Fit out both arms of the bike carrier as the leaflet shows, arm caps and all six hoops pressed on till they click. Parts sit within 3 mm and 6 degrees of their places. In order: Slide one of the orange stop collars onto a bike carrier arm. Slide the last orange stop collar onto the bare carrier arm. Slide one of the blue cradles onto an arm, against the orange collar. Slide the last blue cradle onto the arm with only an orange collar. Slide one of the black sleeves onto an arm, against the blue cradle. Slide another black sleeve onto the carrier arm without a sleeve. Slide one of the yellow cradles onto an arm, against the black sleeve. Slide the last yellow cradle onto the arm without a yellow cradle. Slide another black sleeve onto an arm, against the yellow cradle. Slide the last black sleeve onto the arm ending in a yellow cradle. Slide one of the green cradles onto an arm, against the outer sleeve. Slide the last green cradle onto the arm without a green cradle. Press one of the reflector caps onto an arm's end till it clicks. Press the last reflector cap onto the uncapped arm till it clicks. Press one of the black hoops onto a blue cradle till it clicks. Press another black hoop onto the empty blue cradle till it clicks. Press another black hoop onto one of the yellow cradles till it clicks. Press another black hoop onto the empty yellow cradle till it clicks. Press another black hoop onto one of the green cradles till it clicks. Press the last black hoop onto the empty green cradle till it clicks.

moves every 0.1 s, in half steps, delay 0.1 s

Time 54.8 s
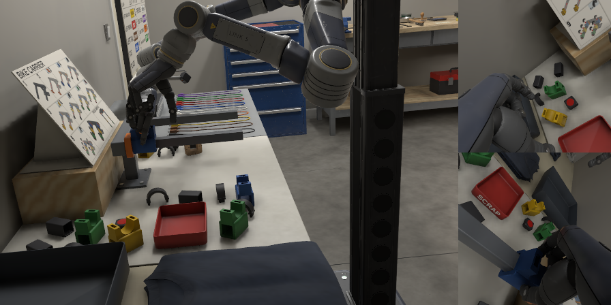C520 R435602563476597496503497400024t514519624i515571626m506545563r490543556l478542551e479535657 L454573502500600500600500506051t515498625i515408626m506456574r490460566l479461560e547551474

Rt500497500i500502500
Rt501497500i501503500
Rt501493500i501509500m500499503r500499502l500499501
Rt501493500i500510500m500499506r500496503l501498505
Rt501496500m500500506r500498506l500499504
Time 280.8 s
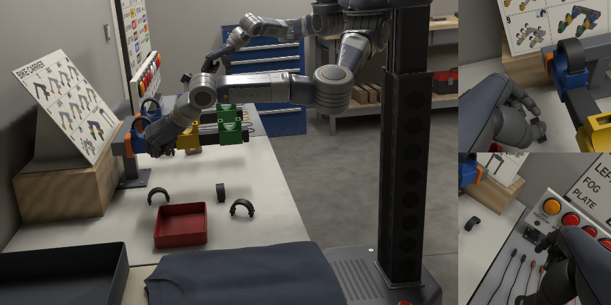C520 R481589685481598491402481494049t515503624i515590626m506544574r490540566l479540559e559559757 L449608547492589546598500518000t515465624i516443625m506456574r490459566l479461560e558569522

Lt500496500i501505500
Li500505500
Lt500501500i500502500
L500506494t500511500i499487499
L498514486500498500500t500520500i499478500
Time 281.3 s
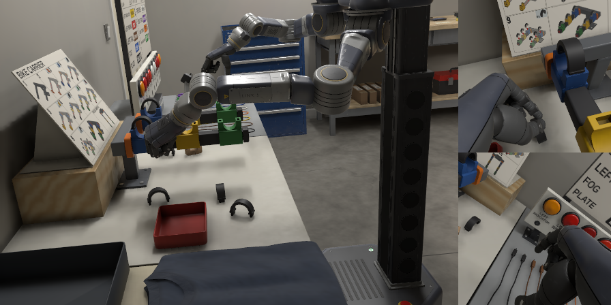C520 R481589685481598491402481494049t515503624i515590626m506544574r490540566l479540559e559559757 L449609546492589546598500518000t515465624i516445626m506456574r490459566l479461560e557569522

L491530473500496500500t500525500i499472500
L484548460500494500500t500526500i499473500
L483564464500492500500
L485570478499492501500
L489558494500494503500
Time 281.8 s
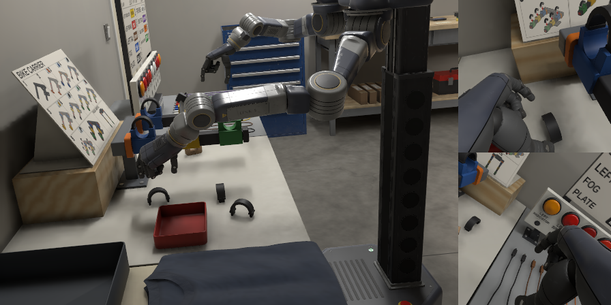C520 R481589685481598491402481494049t515503624i515590626m506544574r490540566l479540559e559559757 L444623538489588545597500523049t515497624i515409625m506456574r490459566l479461560e554575527

L494538505i500499500
L500518508
hold
hold
L500508506t499498500i500501500e494496503
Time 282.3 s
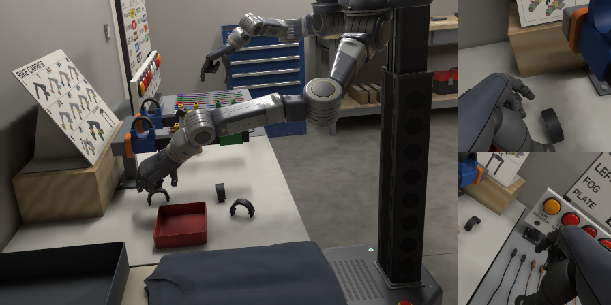C520 R481589685481598491402481494049t515503624i515590626m506544574r490540566l479540559e560559757 L444628539488588545597501524051t515498624i515408625m506456574r490459566l479461560e553578529

L498520513t500495500i500505500
L498528518t500495500
L498532518t500495500i500505500
L499530517t500495500i500505500
L500522514t500495500i500505500
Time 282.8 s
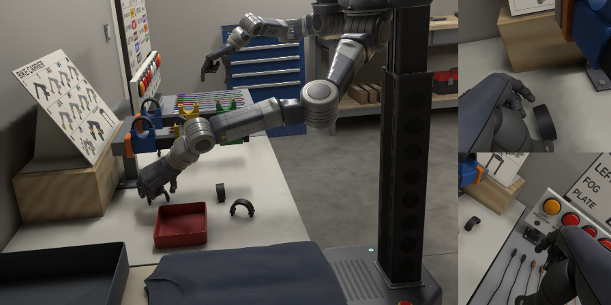C520 R481589685481598491402481494049t515503624i515590626m506544574r490540566l479540559e559559757 L442636543488588545597501524041t515491624i515415625m506456574r490459566l479461560e551580532

L501512507t500496500i500505500
Lt500496500i500505500
Lt500501500i500501500
Lt500495500i501506500m500500499r500500499l500500499
Lt500493500i501507500m500500497r500500497l500500498
Lt500492499i501507499l501500497
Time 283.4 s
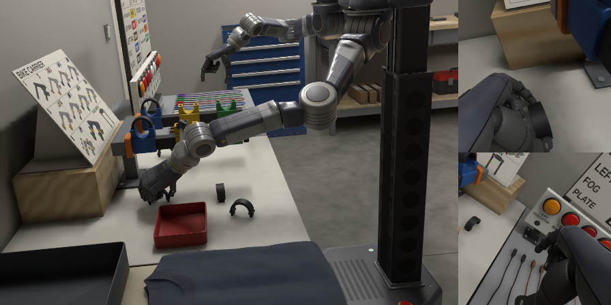C520 R481589685481598491402481494049t515503624i515590626m506544574r490540566l479540559e559559757 L442638544488588545597501524035t515488624i515420626m506456573r490459565l478461559e551581533

Lt500492499i500508499m500500497r500500497
Ll500499498
L501496501t500491499i500509499m500500498r499499498
L501482501t500489499i501510499m500500498r499499498l500499498
L504462502t500488499i501512499m500500497r500499498
L511434503500502500500
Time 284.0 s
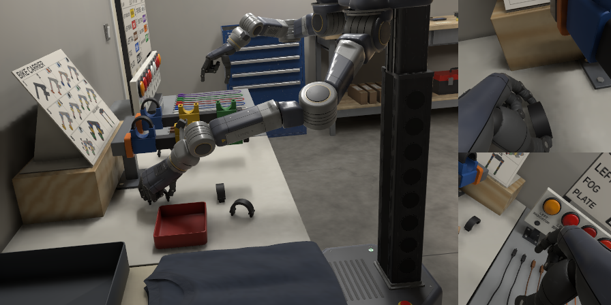C520 R481589685481598491402481494049t515503624i515590626m506544574r490540566l479540559e559559757 L442635544488588545597501525034t515487624i515421625m506456569r490459561l479460555e552580531

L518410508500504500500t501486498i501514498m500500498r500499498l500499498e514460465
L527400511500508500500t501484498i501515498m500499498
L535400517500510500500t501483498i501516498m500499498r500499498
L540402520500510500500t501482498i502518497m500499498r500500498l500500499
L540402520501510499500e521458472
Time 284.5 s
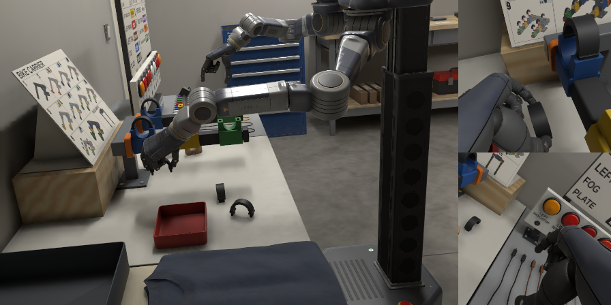C520 R481589685481598491402481494049t515503624i515590626m506544574r490540566l479540559e560559757 L449611547490589545598501519033t515486624i514421625m506455565r490457558l478459553e559570522

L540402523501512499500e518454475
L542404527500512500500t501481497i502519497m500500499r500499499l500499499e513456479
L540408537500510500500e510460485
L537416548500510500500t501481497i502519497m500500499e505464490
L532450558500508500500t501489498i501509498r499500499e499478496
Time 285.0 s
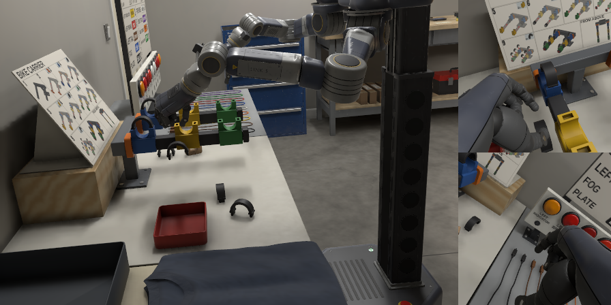C520 R481589685481598491402481494049t515503624i515590626m506544574r490540566l479540559e559559757 L460586555495589546600501510008t516470622i517439623m506455563r490457557l478458551e563558516

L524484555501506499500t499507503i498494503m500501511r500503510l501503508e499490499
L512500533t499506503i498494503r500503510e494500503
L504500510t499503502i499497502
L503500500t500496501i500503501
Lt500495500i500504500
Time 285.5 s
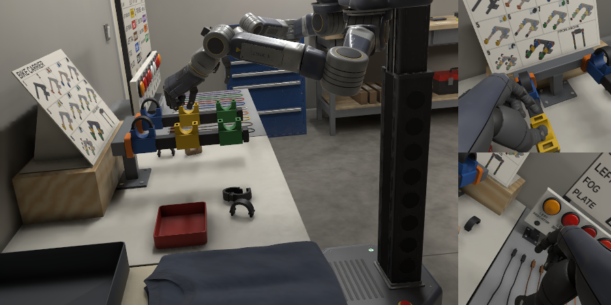C520 R481589685481598491402481494049t515503624i515590626m506544574r490540566l479540559e559559757 L463582564497589546600500506009t515470624i516437625m507456574r490460566l479461559e563557516

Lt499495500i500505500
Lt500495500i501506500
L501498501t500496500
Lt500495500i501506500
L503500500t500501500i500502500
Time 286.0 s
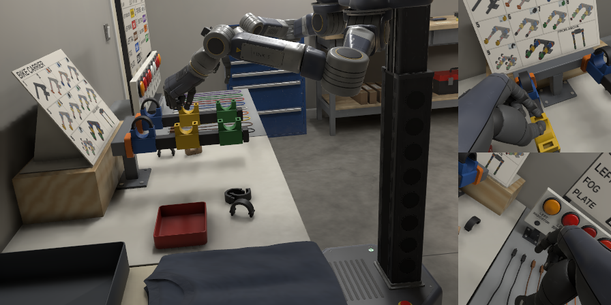C520 R481589685481598491402481494049t515503624i515590626m506544574r490540566l479540559e559559757 L463582564497589546600500506000t515463624i516445626m506456574r490460566l479461559e563557516

L509506492497502500500t500511500i499488499
L518514481496504501500t500520500i498478500
L532526462491508503500t500525500i499472500
L546540444486512502500t500526500i500473500
L553548434480514502500i500483499e551520488
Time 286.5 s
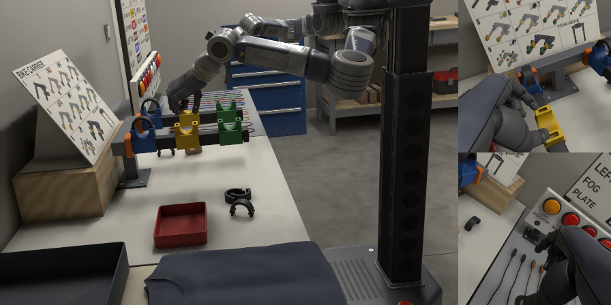C520 R481589685481598491402481494049t515503624i515590626m506544574r490540566l479540559e559559757 L468587557498591542600502501032t515485625i515421626m506456574r490460566l479461559e570561514

L556552431479516504500e556518489
L556552431479518504500e555520492
L555552433477520502500
L556554434477520502500
L556556434477518502500
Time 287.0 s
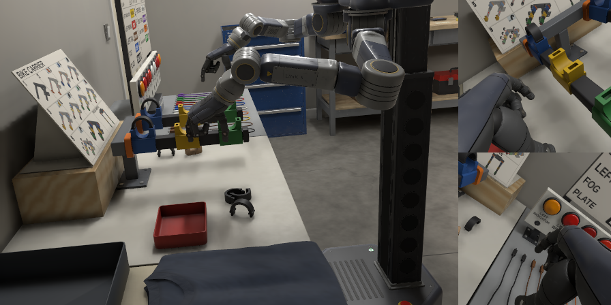C520 R481589685481598491402481494049t515503624i515590626m506544574r490540566l479540559e559559757 L483601538500597522599503484052t515499625i515408625m506456574r490460566l479461559e586568512

L555556435477518502500
L555558435477518502500e546518506
L549566444480516502500e541520508
L538574456483512502500e531528512
L524564473490508501500
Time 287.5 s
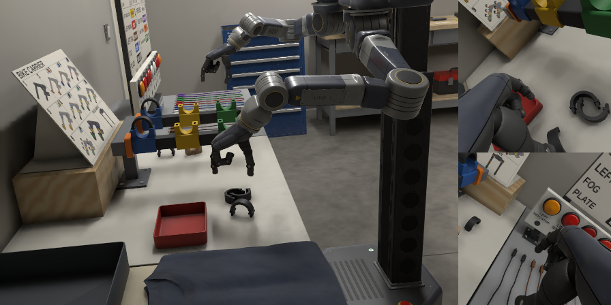C520 R481589685481598491402481494049t515503624i515590626m506544574r490540566l479540559e559559757 L497619520500600503595501469052t515499625i515408625m506456574r490460566l479461559e598575515

L512544489
L506524497
hold
hold
hold
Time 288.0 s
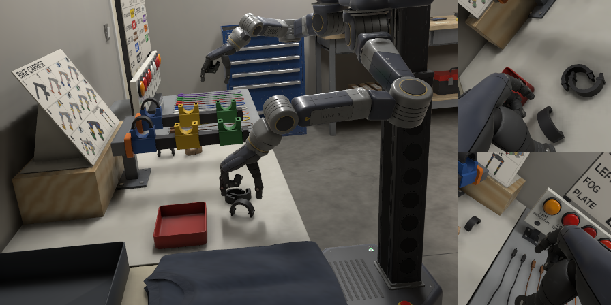C520 R481589685481598491402481494049t515503624i515590626m506544574r490540566l479540559e559559757 L499628517500600500594500466052t515499625i515408625m506456574r490460566l479461559e599578516

hold
hold
L500498503
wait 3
L500510500t500496500i500506500
L500522500
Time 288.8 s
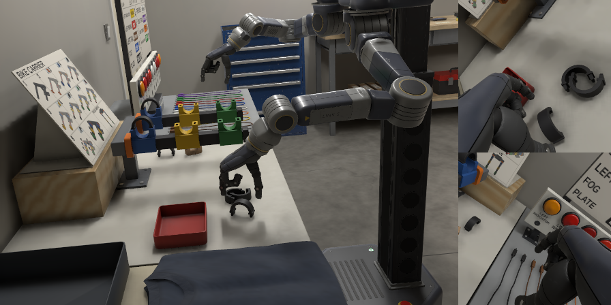C520 R481589685481598491402481494049t515503624i515590626m506544574r490540566l479540559e559559757 L499628517500600500594500466051t515498625i515408625m506456574r490460566l479461559e599579516

L501532501i500506500
L501534501t500497500i500506500
L501530501t500497500i500506500
L501524501t500497500i500505500e497506503
L503514503t500497500i500505500
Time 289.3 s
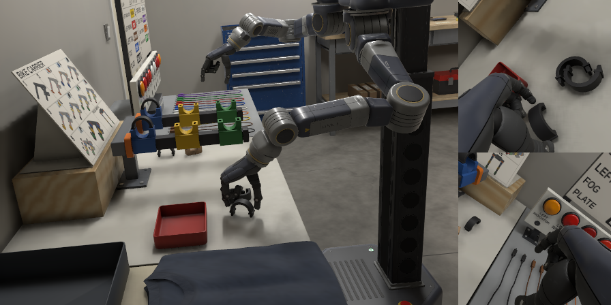C520 R481589685481598491402481494049t515503624i515590626m506544574r490540566l479540559e559559757 L499637517500600500594500466041t515493625i515419625m506456574r490460566l479461559e599582518

Lt500497500i500505500
Lt500497500i500499500
Lt500495500i500505500r500500499
Lt501494500i501507500m500501497r500500498l500500498
Li501509499m500500497r500500497
Lt501493500m500500497r500500497l501500497
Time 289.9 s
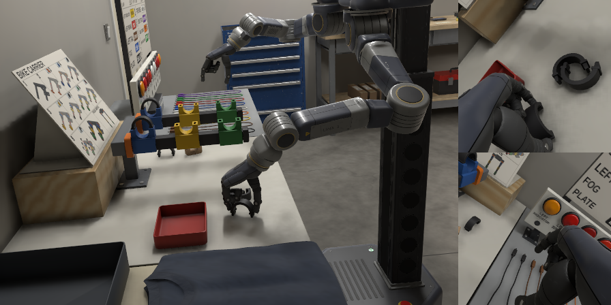C520 R481589685481598491402481494049t515503624i515590626m506544574r490540566l479540559e559559757 L499638517500600500594500466036t515490625i515422626m506456573r490460565l478461558e599582518

Lt500493499m500500497r500499498l501499498
L501496499r500499498
L500482500
L497462506
L489434518500496500500
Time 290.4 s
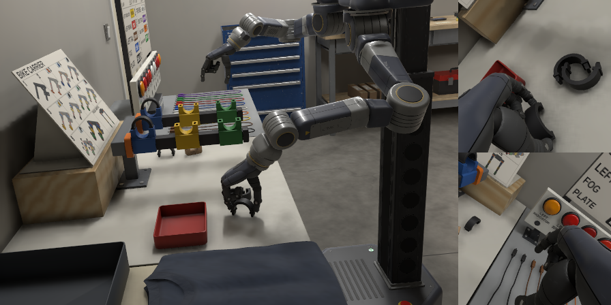C520 R481589685481598491402481494049t515503624i515590626m506544574r490540566l479540559e559559757 L499635517500600500594500467036t515490624i515423625m507456569r490459562l479460556e599581517

L482414531500490500500e487458480
L469410546500486500500e474452478
L460416557500486500500e460454480
L454422565500484500500e447456484
L452424566500482500500e440454488
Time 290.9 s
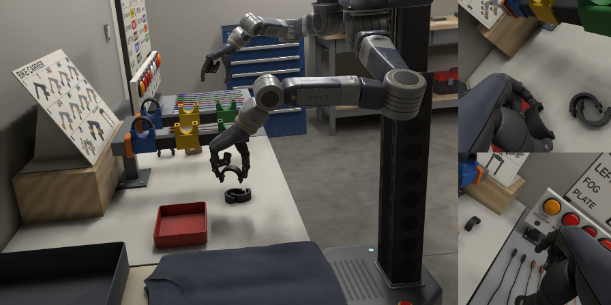C520 R481589685481598491402481494049t515503624i515590626m506544574r490540566l479540559e559559757 L490613528500600500597500476036t515490624i515423625m507456569r490459562l479460556e590569512

L452424566500482500500e434452493
L452424566500482500500e428450499
L452428569500482500500e419450507
L451428570500482500500e419446513
L450428569500484500500
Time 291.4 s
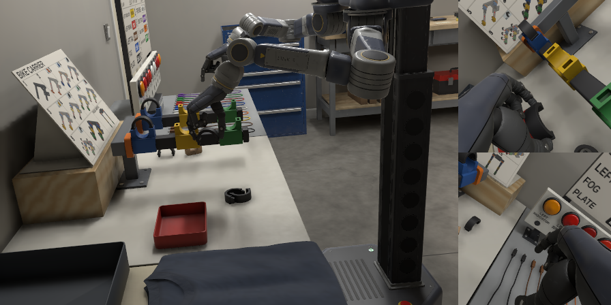C520 R481589685481598491402481494049t515503624i515590626m506544574r490540566l479540559e559559757 L477593547501600500600499493036t515490624i515423625m507456569r490459562l479460556e570555513

L450434569500484500500
L454456568500486500500
L458480561500490503500
L475508537e465494521
L491524514500498500500
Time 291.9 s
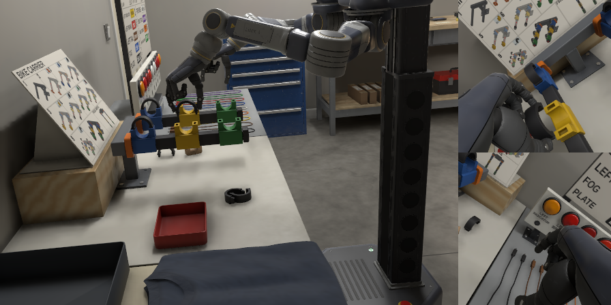C520 R481589685481598491402481494049t515503624i515590626m506544574r490540566l479540559e560558757 L463582565500600500600500506036t515490624i515423625m507456569r490459562l479460556e552547521

L501520501
hold
hold
hold
L504504499501500501500
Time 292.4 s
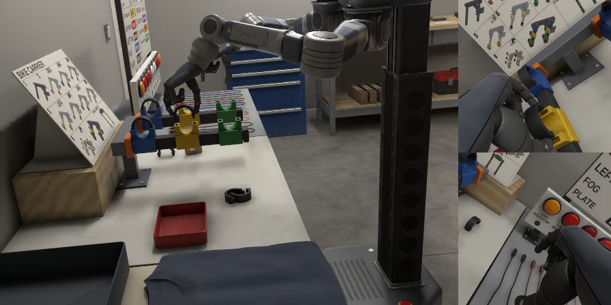C520 R481589685481598491402481494049t515503624i515590626m506544574r490540566l479540559e560558757 L463585565501600500600499506036t515490624i515423625m507456569r490459562l479460556e552548521

L506508497
L506510497
L503510500
L501512501
L501512501
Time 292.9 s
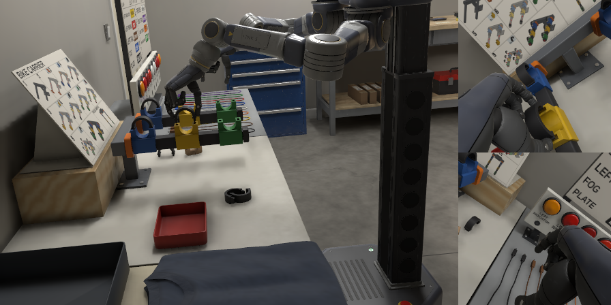C520 R481589685481598491402481494049t515503624i515590626m506544574r490540566l479540559e560558757 L463588565500600500600500506036t515490624i515423625m507456569r490459562l479460556e553550520

L503510500
L503506500
L503502500
hold
hold
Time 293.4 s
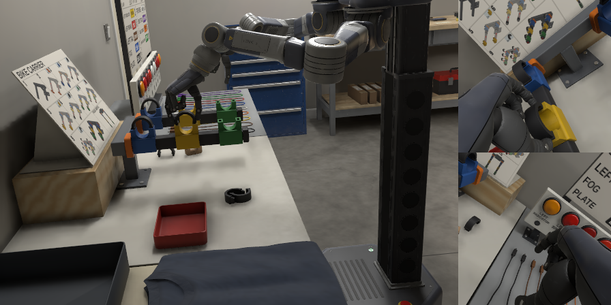C520 R481589685481598491402481494049t515503624i515590626m506544574r490540566l479540559e560558757 L463590565500600500600500506036t515490624i515423625m507456569r490459562l479460556e553551520

L501506499
L501514499
L503516500m500500501
L503520500t500492500r500500501
L503522500t501492500
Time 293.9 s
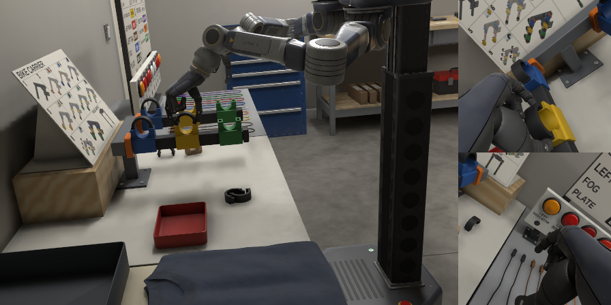C520 R481589685481598491402481494049t515503624i515590626m506544574r490540566l479540559e560558757 L463591565499600500600501506036t515491624i515423625m506456570r490459562l479460556e554552521

L501524499
L501524499
L503520500
L503510500
L504494499
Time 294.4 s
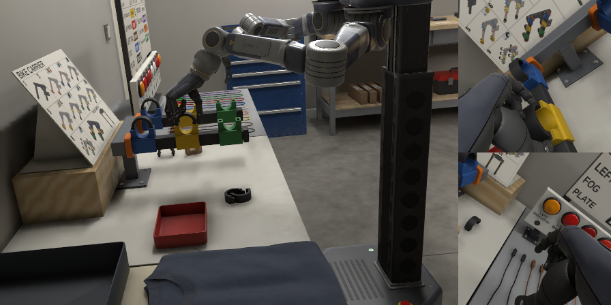C520 R481589685481598491402481494049t515503624i515590626m506544574r490540566l479540559e560558757 L463593565500600500600500506039t515493624i515422625m506456570r490459562l479460556e553553521

L503488500e497486500
L503484500t500490500i501510499
Lt500489500i501512499r500500499
Lm500500499
Lt500490500i500510499
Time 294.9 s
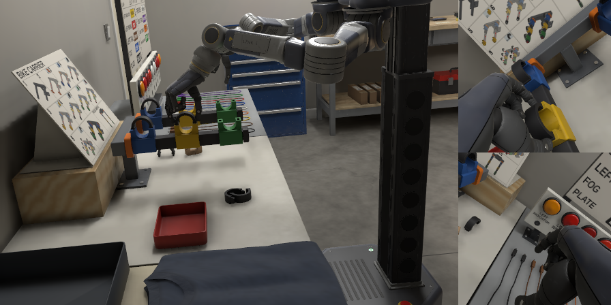C520 R481589685481598491402481494049t515503624i515590626m506544574r490540566l479540559e560558757 L463591565500600500600500506035t515490624i515424625m506456570r490459562l479460556e553551520

Lt501488499i501511498
Lt501491500i501509499
L503500500t500497500i500503500
L503502500t500501500i500499500
Lt500502500i500498500
Lt500503500i501497500
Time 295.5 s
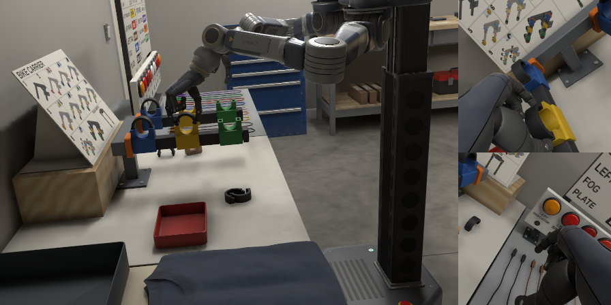C520 R481589685481598491402481494049t515503624i515590626m506544574r490540566l479540559e560558757 L463591565500600500600500506038t515492624i515422625m507456569r490459562l479460556e554551520

Lt500504500i500496500
Lt500509500i500486500m500500503r500500502l500500502
Lt500505500i500488500m500500504
Lt500502500m500500504r500500502l500501502
R496502496t500499500i500501500 L503492500t500499500r500500502
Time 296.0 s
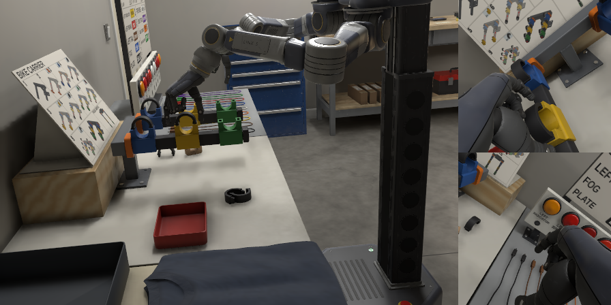C520 R481589685481598491402481494049t515503624i515590626m506544574r490540566l479540559e560558757 L463591565500600500600500506051t515499625i515409625m506457573r490459564l479460558e554551520

R486510488497500500500 L500480500l500500501
R468520475493500496500 L500458500r500500502l500500501
R449532460489500494500 L497432500m500500501l500500501
R437542450485500492500e442522461 L494422500e487456507
R432546448482502492500 L497424500e488454508
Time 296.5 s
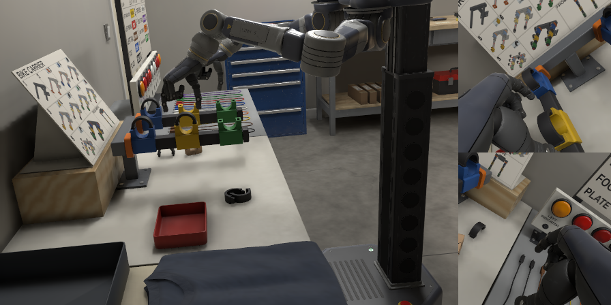C520 R470596677486598483401485495050t515503624i515591626m506544574r490540566l479540559e549563750 L462578565500600500600500506051t515498625i515408625m506457574r490459566l479461559e552544521

R430546448482502492500 L503450500
R430548445482500492500 L508490500
R430548445479500492500 L511512500
R430548445479502492500e453522440 L507510499
R430548445482502492500 L503502500
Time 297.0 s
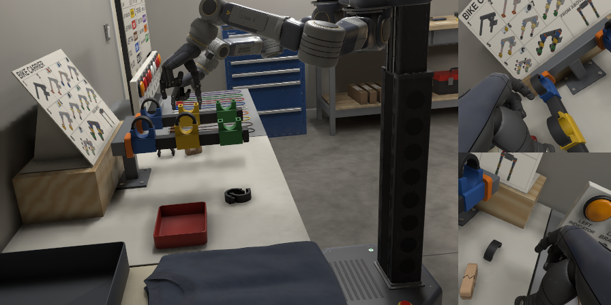C520 R450610661495594466400494498050t515503624i515591626m506544574r490540566l479540559e535570736 L463574565500600500600500506051t515498625i515408625m506457574r490459566l479461559e552542521

R433550445482502492500
R440554447483502494500
R452560449485502495500
R469558458489502497500
R485542473
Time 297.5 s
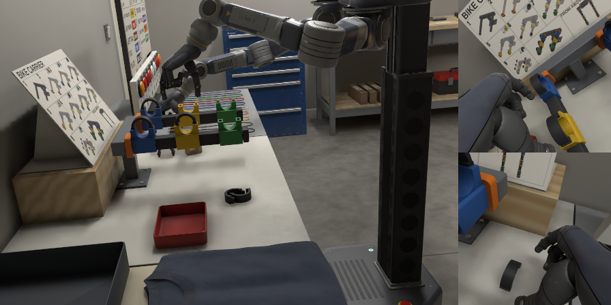C520 R436625646501589454400501499050t515503624i515591626m506544574r490540566l479540559e526576717 L463574565500600500600500506051t515498625i515408625m506457574r490459566l479461559e552542521

R496524484e492502480
Re495498491
hold
hold
hold
R502508496t500505500i500496500
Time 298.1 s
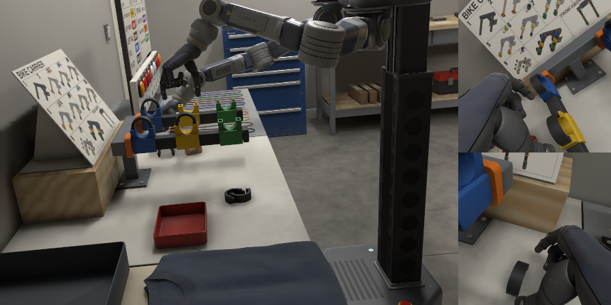C520 R435628644500588453400500499050t515503624i515591626m506544574r490540566l479540559e525576715 L463574565500600500600500506051t515498625i515408625m506457574r490459566l479461559e552542521

R503520489
R503528486i500496500
R503528486t500504500i500496500
R503526486t500504500i500496500
R503520489t500504500i500496500
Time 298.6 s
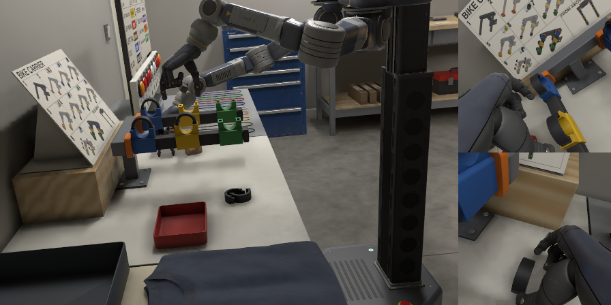C520 R435635641501588453400500499041t515509624i515585626m506544574r490540566l479540559e525579710 L463574565500600500600500506051t515498625i515408625m506457574r490459566l479461559e552542521

R503512494t500504500i500496500
Rt500504500i500495500
Ri500495500
R503498500t500501500i500498500
Rt501508499i501492499m500500498r500501498l500500499
Rt501515498i501486498m500500497r500500497l500500497
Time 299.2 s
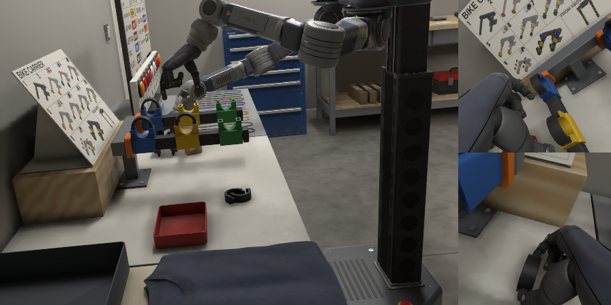C520 R435637639500588453400500499034t515513624i515580626m506544573r490540565l479540559e525580709 L463574565500600500600500506051t515498625i515408625m506457574r490459566l479461559e552542521

Rt501517498i501484498m500500497r500500497l501500497
Rt501519497i502482497m500500497r500500497
R503494503i502481497m500500497r500500497l501501498
R501482501m500500497r500500497l500500498
R503462500m500500497r500500497l500500498
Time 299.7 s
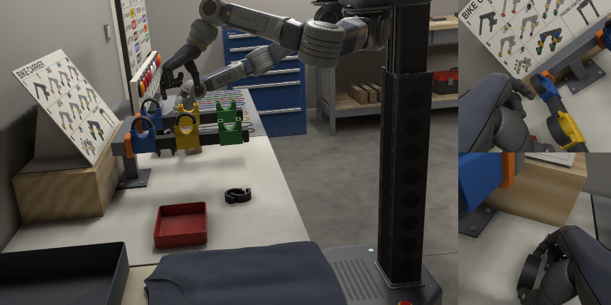C520 R435636639500588453400500499032t515514624i515579625m506544568r490540561l479540555e525579709 L463574565500600500600500506051t515498625i515408625m506457574r490459566l479461559e552542521

R508432500m500500497r500500497l500500498e492470521
R513408499e489460527
R520396495500498500500m500500497r499501498l500501498e491458525
R527396491500496500500e492458524
R536398489500496500500e494460522
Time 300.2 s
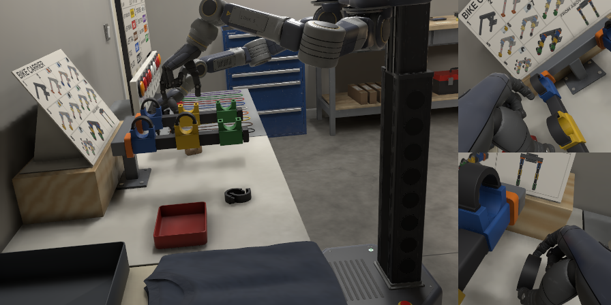C520 R439612638500588453400499498032t515514624i515579625m506544564r490541557l478541552e523569717 L463574565500600500600500506051t515498625i515408625m506457574r490459566l479461559e552542521

R544402483499496499500m500501499r500502499l500501499e494460520
R550404478
R555410471501496499500
R557416458
R556426448e484460482
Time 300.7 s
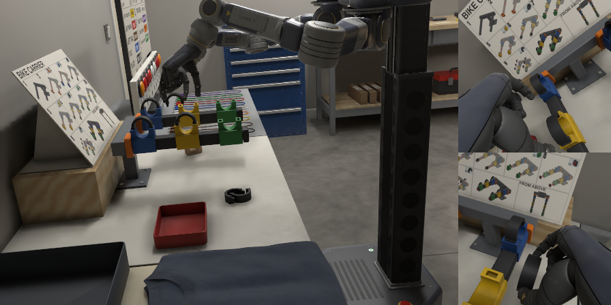C520 R452587631502589454400500496033t515514624i515579625m506545563r490543556l478542551e521559720 L463574565500600500600500506051t515498625i515408625m506457574r490459566l479461559e552542521

R551454444499496499500e485472478
R544484448e487488474
R528512468e493502484
R512526489e500514494
R504520499
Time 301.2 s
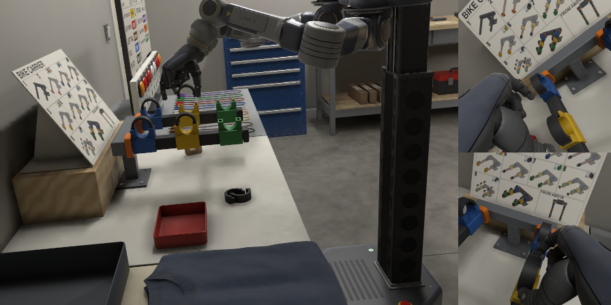C520 R461584620503588453400501494033t515514624i515579625m506545563r490543556l478542551e519556716 L463574565500600500600500506051t515498625i515408625m506457574r490459566l479461559e552542521

hold
hold
hold
R501504504501500501500
R501508504
R501512504
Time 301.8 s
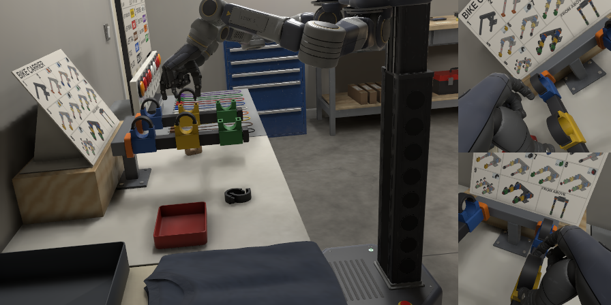C520 R461586620503589454400500494033t515514624i515579625m506545563r490543556l478542551e519557716 L463574565500600500600500506051t515498625i515408625m506457574r490459566l479461559e552542521

R503512503
R503512503
R503512500
R501510501
R501506501
